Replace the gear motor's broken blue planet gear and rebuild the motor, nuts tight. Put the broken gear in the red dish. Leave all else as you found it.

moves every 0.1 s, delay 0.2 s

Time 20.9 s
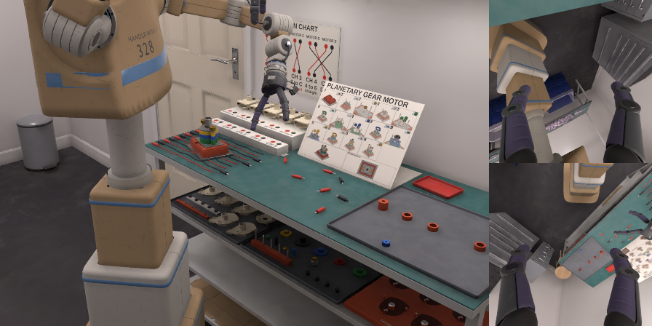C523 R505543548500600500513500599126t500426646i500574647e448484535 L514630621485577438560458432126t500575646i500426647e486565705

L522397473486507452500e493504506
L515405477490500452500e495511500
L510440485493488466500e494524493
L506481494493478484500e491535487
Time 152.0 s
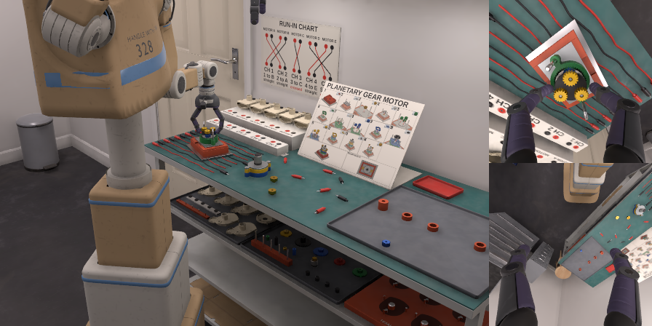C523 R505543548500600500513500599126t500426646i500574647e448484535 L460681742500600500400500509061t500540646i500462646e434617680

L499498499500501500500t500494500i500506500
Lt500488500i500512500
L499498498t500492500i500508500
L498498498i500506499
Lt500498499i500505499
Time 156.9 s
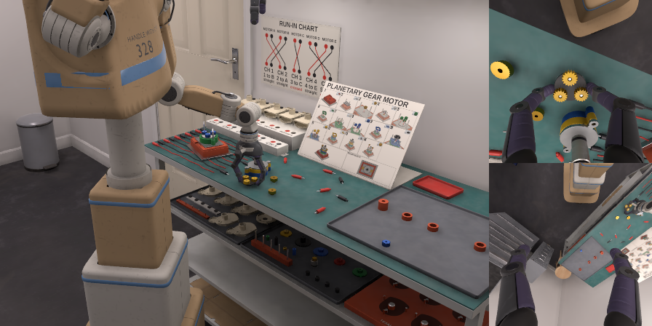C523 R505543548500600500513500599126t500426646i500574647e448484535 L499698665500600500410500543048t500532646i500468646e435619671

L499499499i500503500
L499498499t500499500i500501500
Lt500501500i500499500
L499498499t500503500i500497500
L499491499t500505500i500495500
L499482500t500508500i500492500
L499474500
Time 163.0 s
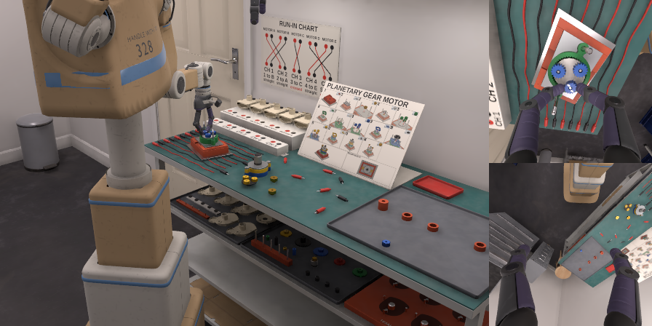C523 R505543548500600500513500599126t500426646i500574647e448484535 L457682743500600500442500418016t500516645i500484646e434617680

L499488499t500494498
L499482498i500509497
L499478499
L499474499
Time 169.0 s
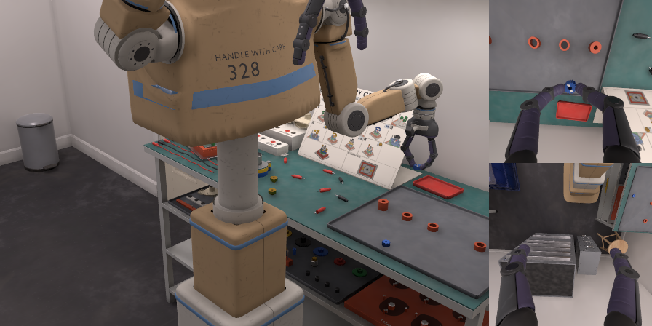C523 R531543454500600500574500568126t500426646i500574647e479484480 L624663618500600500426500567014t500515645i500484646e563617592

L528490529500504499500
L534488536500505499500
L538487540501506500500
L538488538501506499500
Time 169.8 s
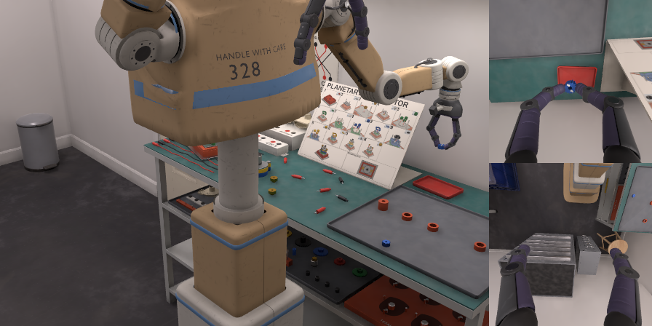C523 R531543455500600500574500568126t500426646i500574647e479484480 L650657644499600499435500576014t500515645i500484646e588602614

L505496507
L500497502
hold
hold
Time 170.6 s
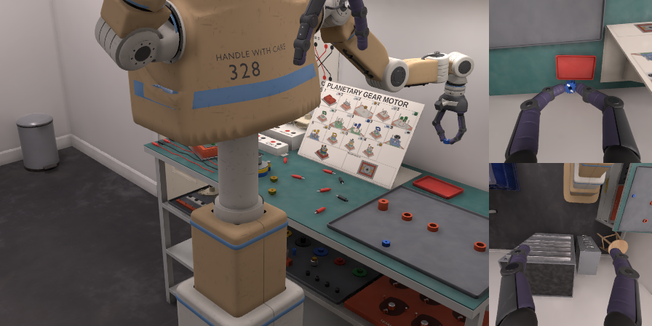C523 R531543454500600500574500568126t500426646i500574647e479484480 L655656648500600500436500577014t500515645i500484646e594595620

R497523500e502523499 L498521500e501519502
R497528500e501525495 L498526499e501520502
R498527500e501524496 L498524499e501520502
R498523500e502523500 L498521500e501520501
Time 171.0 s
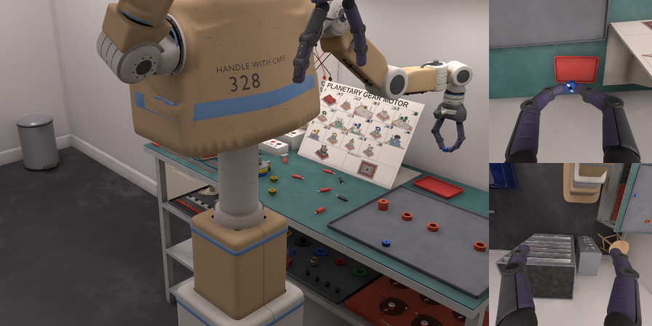C523 R531551454500600500574500568126t500426646i500574647e478491480 L655664649500600500436500577014t500515645i500484646e594600620

R497520501e503523503 L498519501e501520501
R497521501e503523502 L498520500e502520501
R498521501e503523502 L498520500e502520501
R498521500e503523501 L498520500e501520501
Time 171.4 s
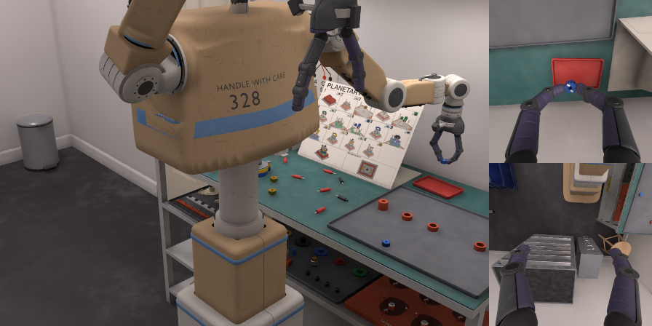C523 R531561454500600500574500568126t500426646i500574647e478500478 L655674648500600500436500577014t500515645i500484646e594610621

R498520500e503523502 L498519500e501520501
R498521500e503523501 L498519499e502519501
R497521500e503522501 L499519500e502519501
R497517501e504522505 L499516500e502520500
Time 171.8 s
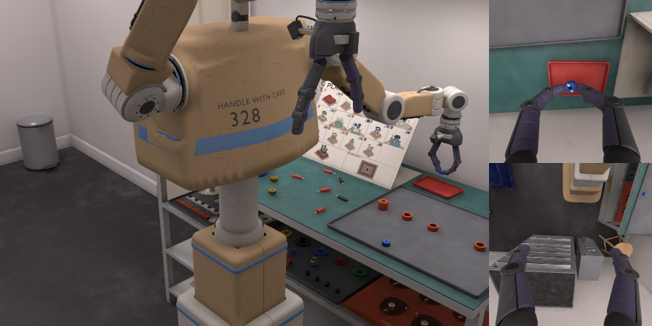C523 R531570454500600500574500568126t500426646i500574647e478509478 L655683648500600500436500577014t500515645i500484646e594619621

R498510501e505518509 L498509500e502516500
R498504501
hold
hold
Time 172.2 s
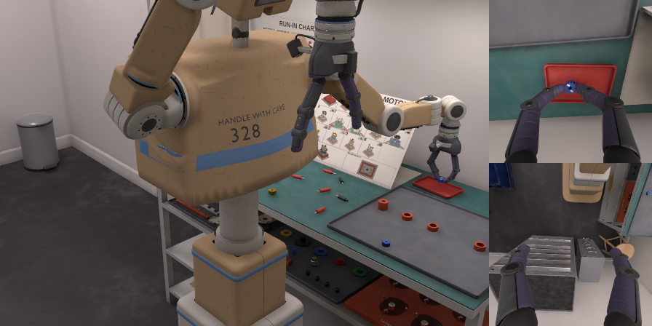C523 R531576455500600500574500568126t500426646i500574647e479518480 L655689649500600500436500577014t500515645i500484646e594627621

L498499499
hold
L499500500
R498499500 L499504502
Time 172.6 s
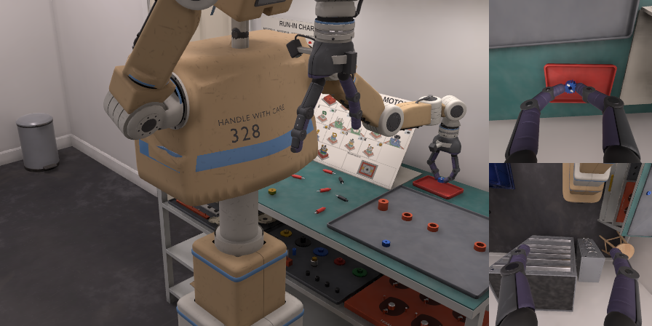C523 R531576455500600500574500568126t500426646i500574647e478518480 L655689648500600500436500577014t500515645i500484646e594628621

L499509503
L498514502
L498516501
L498512500
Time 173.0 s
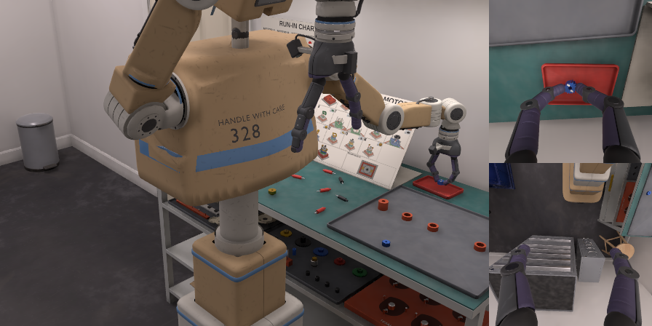C523 R531576454500600500574500568126t500426646i500574647e479518480 L655692649500600500436500577014t500515645i500484646e595627622

L499506500
L499503500
L498501500
hold
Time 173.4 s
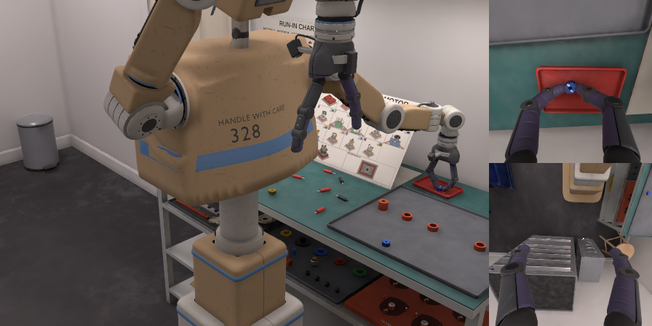C523 R531576454500600500574500568126t500426646i500574647e479518480 L655698649500600500436500577014t500515645i500484646e595626623

hold
Lt500494498i500507498
Lt500499500i500502500
L499499499t500502500i500499500
L499499499t500504500i500496500
Lt500506500i500494500
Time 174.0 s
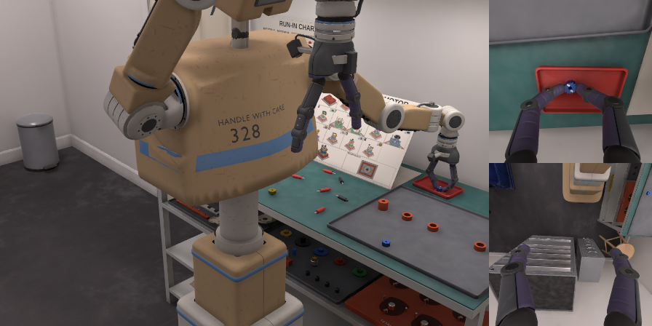C523 R531576454500600500574500568126t500426646i500574647e479518480 L655698650500600500436500577015t500516646i500484646e595625623

Lt500506500i500493500
Lt500506501i500493501
Lt500506501i500494501
Li500495501
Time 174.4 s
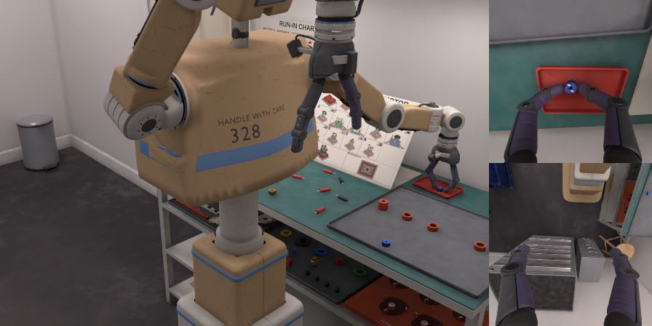C523 R531576454500600500574500568126t500426646i500574647e479518480 L656698649500600500436500577025t500521645i500480646e595625623

Li500495501
L498497500t500501500i500499500
L498489500t500496499i500506499
L498482500t500491498i500512497
L498477500t500491498i500513497
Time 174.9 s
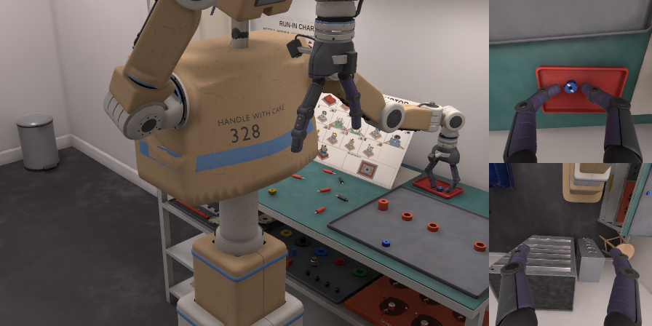C523 R531576454500600500574500568126t500426646i500574647e479518480 L655698649500600500436500577033t500525646i500476646e595625623

L498478500t500503501i500496501
L498486499t500506502i500492503
L498495499
hold
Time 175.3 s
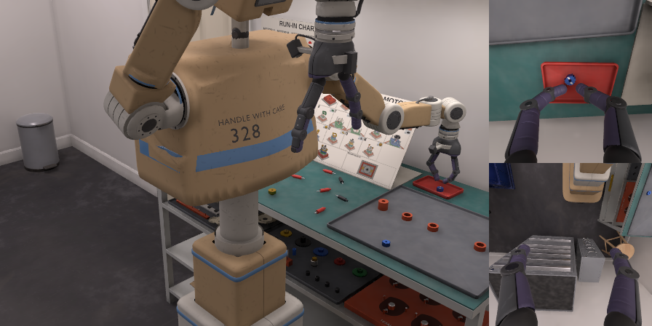C523 R531576454500600500574500568126t500426646i500574647e479518480 L655690650500600500436500577015t500518644i500486644e595627622

hold
L498497500i500499500
R497495500e503497502 L498493500e502493501
R497488500e503490502 L499487499e502485502
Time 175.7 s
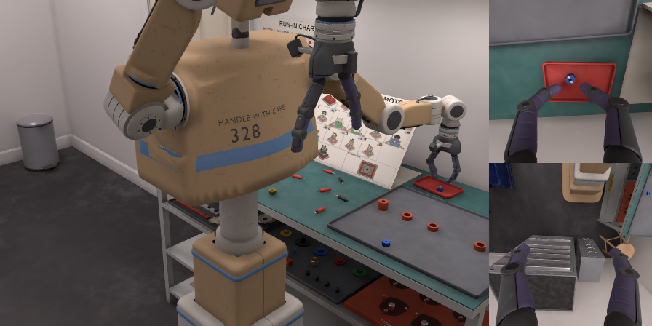C523 R531576454500600500574500568126t500426646i500574647e479518480 L655690649500600500436500577028t500523646i500478647e595627622

R498480500e503483502 L499479499e502478502
R498475501e504479505 L498474500e502476501
R498472501e505479508 L498471500e502476501
R498474500e504480506 L498473500e502476501
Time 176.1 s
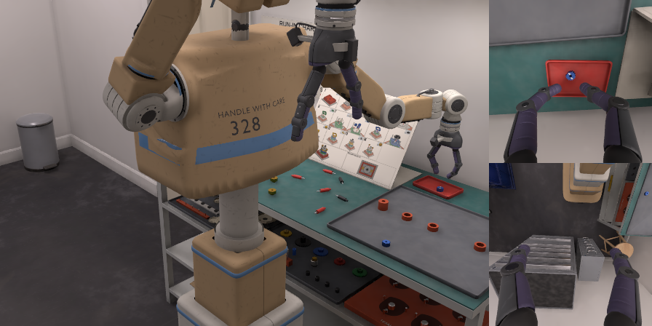C523 R531570454500600500574500568126t500426646i500574647e479514480 L656684649500600500436500577029t500523646i500477647e595622622

R498479500e504481502 L498477500e502477501
R498480500e503481500 L498478500e502477501
R498479500e503480501 L498477499e502476501
R497478500e503480502 L498476499e502476502
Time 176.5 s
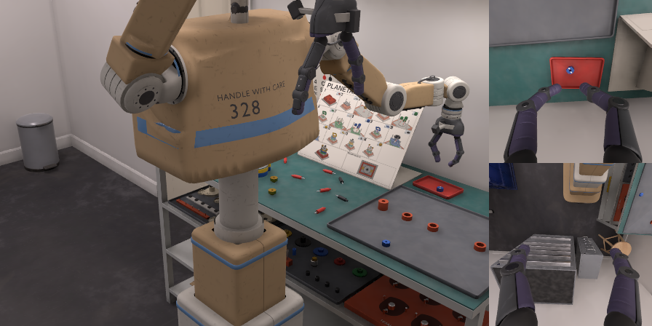C523 R531561455500600500573500568126t500426646i500574647e479505482 L656675649500600500436500577029t500523646i500477647e595613622

R497478500e503480502 L498477500e502476502
R498478500e503480501 L498477500e502476501
R498479500e503480500 L498477500e501476501
R498479500e502479500 L498477500e502475501
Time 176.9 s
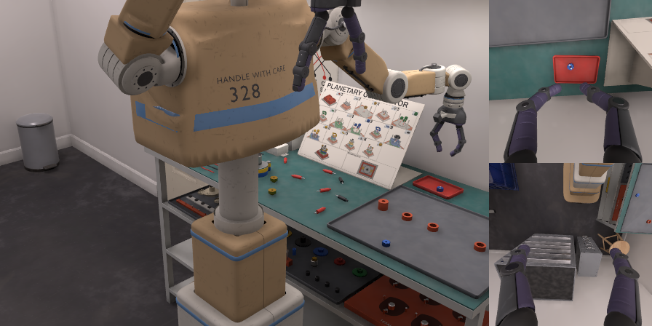C523 R531551454500600500574500568126t500426646i500574647e479496482 L656665649500600500436500577029t500523646i500477647e595604622

R497481500e501479497 L498480500e501475502
R497487501e501484495 L498486500e501479503
Re501492497
L498497500500501500500
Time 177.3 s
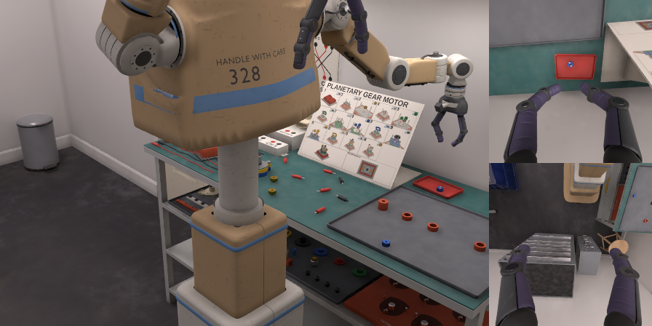C523 R531543454500600500574500568126t500426646i500574647e479487481 L656657649500600500436500577029t500523646i500477647e595594622

hold
hold
hold
L493499493
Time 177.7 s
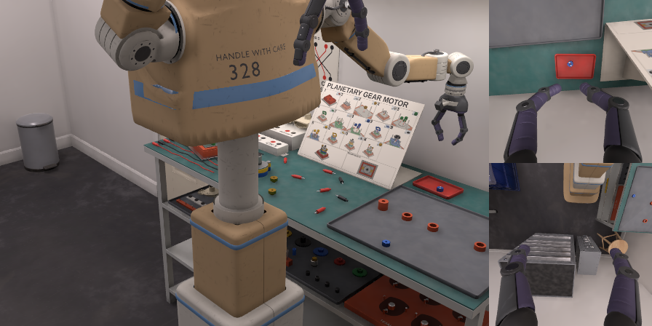C523 R531543455500600500574500568126t500426646i500574647e478484480 L656656650500600500436500577029t500523646i500477647e595591623

L487502486
L481506477
L475510470500499500500
L468514460
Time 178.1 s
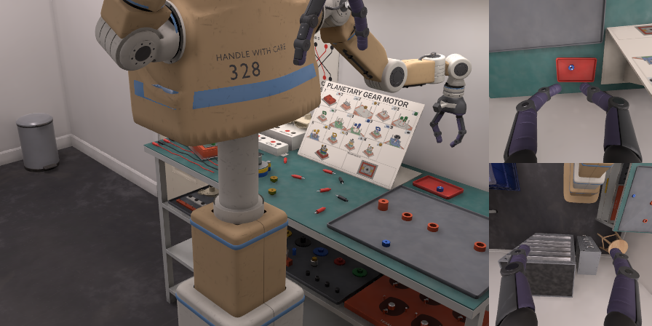C523 R531543455500600500574500568126t500426646i500574647e478484480 L653657646500600500436500577029t500523646i500477647e593595620

L463516453499499500500
L461517450499499500500
L461517450
L460518449500499501500
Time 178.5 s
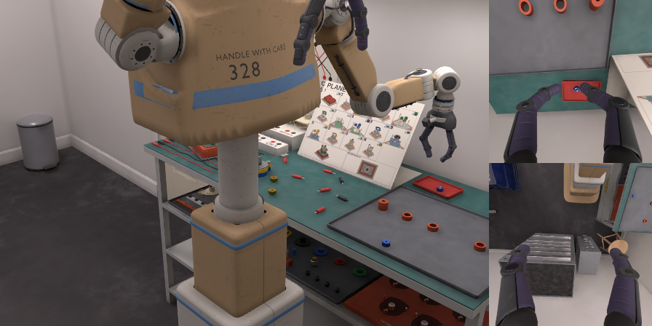C523 R531543454500600500574500568126t500426646i500574647e478484480 L640663629501600500435501576029t500523646i500477647e582609605

L460518449500498501500
L461517451
L461517451499499500500
L461517450499499500500
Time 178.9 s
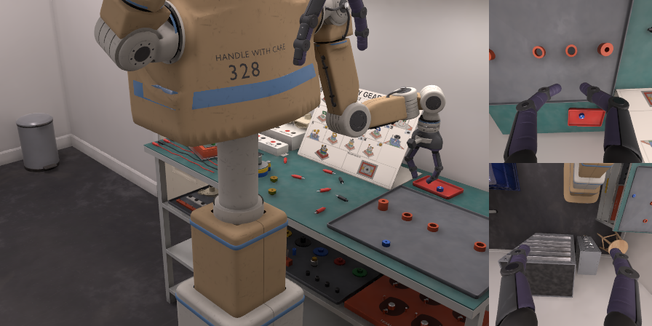C523 R531543454500600500574500568126t500426646i500574647e479484480 L624671608500600501434500575029t500523646i500477647e564617590

L461517450
L462517451499499500500
L463518451
L467516457499499500500
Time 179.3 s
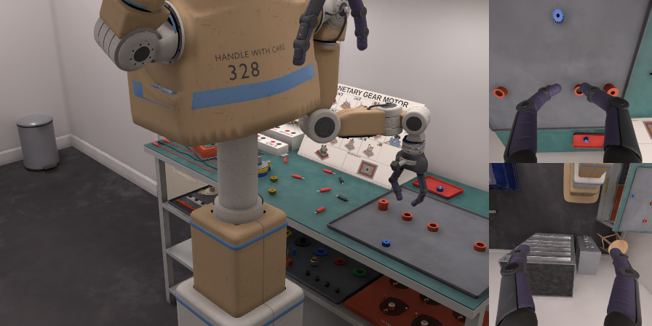C523 R531543454500600500574500568126t500426646i500574647e479484481 L607678587500600501433500574029t500523646i500477647e544619587

L471513464
L479509474
L486506483
L493502492
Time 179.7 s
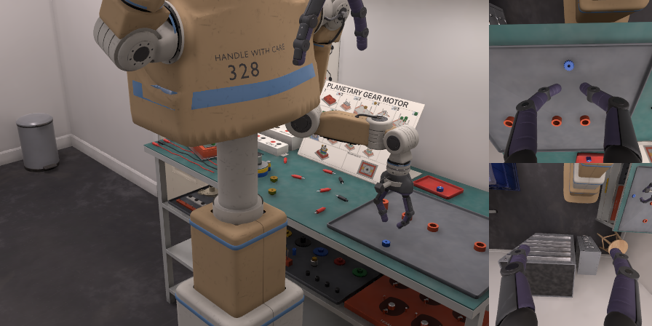C523 R531543455500600500574500568126t500426646i500574647e479484481 L594685569500600501432500573029t500523646i500477647e535618596

hold
L499499499
hold
hold
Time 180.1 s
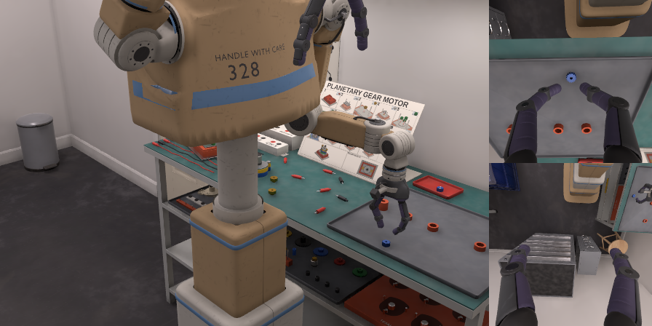C523 R531543454500600500574500568126t500426646i500574647e479484481 L592686566500600500432500573029t500523646i500477647e535618599

R498499500
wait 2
L499505502
L499512503
L499519503
L499522502
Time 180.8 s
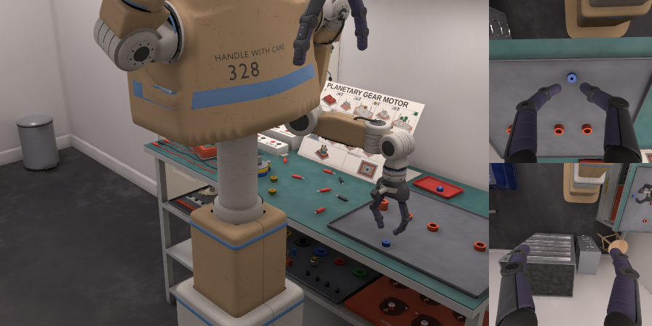C523 R531543454500600500574500568126t500426646i500574647e479484481 L592687566500600500432500573029t500523646i500477647e536618600

L499518501
L499512500
L499506500
hold
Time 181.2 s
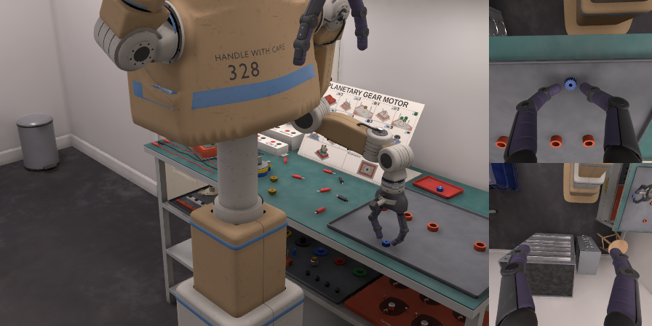C523 R531543454500600500574500568126t500426646i500574647e479484480 L592696567500600500432500573029t500523646i500477647e540618605

L498500501
hold
hold
L498500501500500501500t500495500i500505500
hold
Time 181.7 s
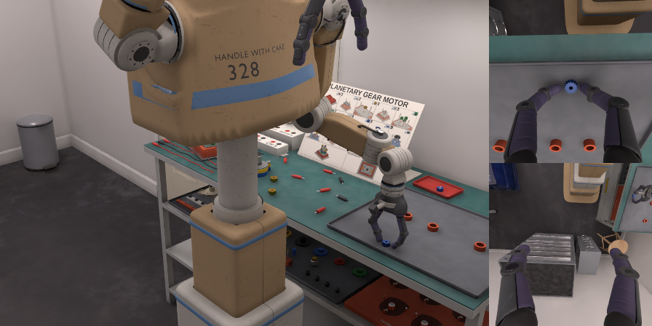C523 R531543454500600500574500568126t500426646i500574647e479484481 L592697567500600500432500573029t500523646i500478646e541618606

L498501501t500495500
L497502502t500495500i500506500
Lt500495500
hold
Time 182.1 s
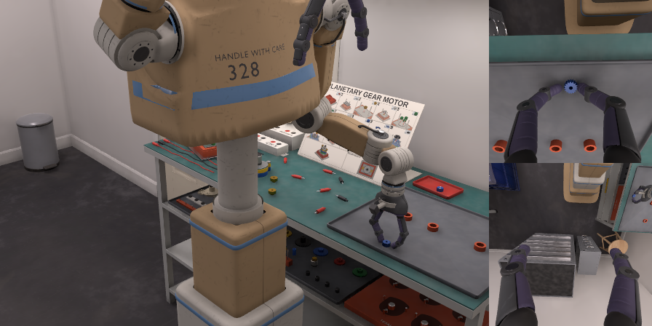C523 R531543454500600500574500568126t500426646i500574647e479485481 L592697567500600499432500573023t500518646i500479647e541618605

Li500507500
L497501502
L496498502
L496493502t500499500i500504499
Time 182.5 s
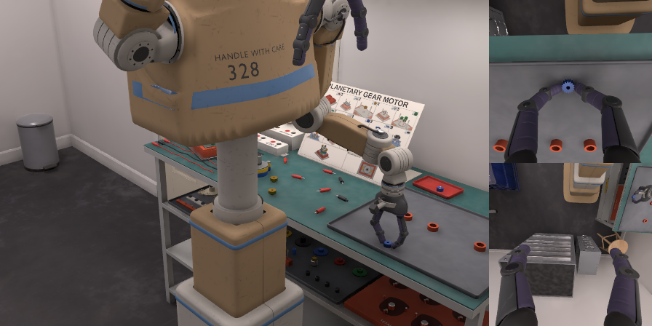C523 R531543454500600500574500568126t500426646i500574647e479484480 L592697567500600499432501573018t500514646i500479647e541618605

L498487501t500495498i500508497
L499483501t500491496i500511495
L499480500t500494497i500507497
L499479500t500495498i500506498
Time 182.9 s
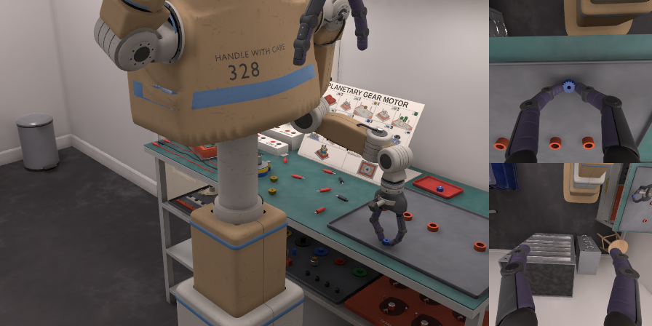C523 R531543455500600500574500568126t500426646i500574647e479484481 L592695567500600500432500573015t500514646i500482647e539618604

L502481503t500495498i500508497
L506484508500498500500t500494498i500509497
L513485515500495500500t500495498i500508497
L519485523501491500500t500494498i500509497
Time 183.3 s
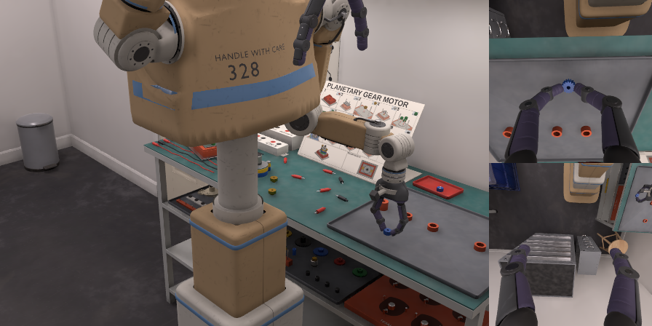C523 R531543454500600500574500568126t500426646i500574647e479485481 L592687568500600500432500573014t500513646i500482647e535618599

L527482531501485500500t500493497i500510496
L532480538501480500500t500492497i500512496
L534478542501475500500t500491497i500513496
L536477543501473499500
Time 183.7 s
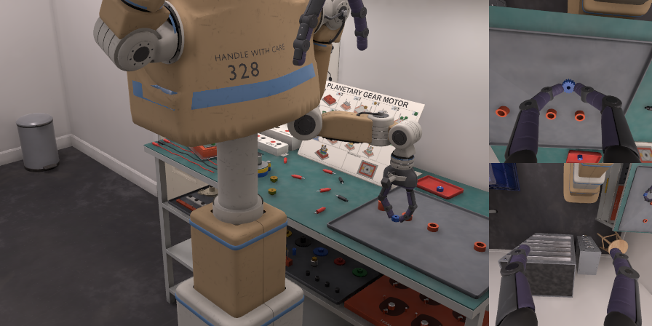C523 R531543454500600500574500568126t500426646i500574647e479484481 L600681577499600499423500564014t500513646i500482647e536618590

L536477542501474499500e540500500
L536477542501475499500i500513495
L531479537501480500500
L525483531501485500500
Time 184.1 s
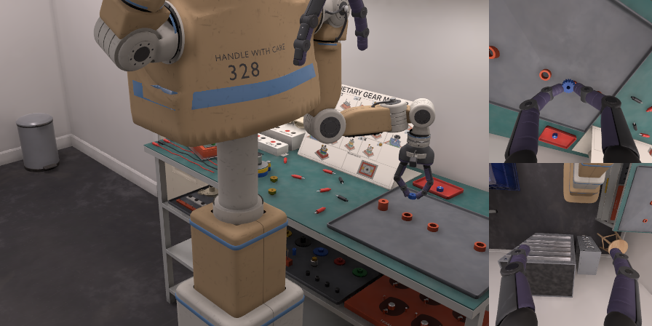C523 R531543454500600500574500568126t500426646i500574647e479484481 L613674592499600499407500536014t500512646i500482647e550619586

L518487522501491499500t500494498i500509497
L512490515501495499500t500497498i500505498
L505494507t500496498
hold
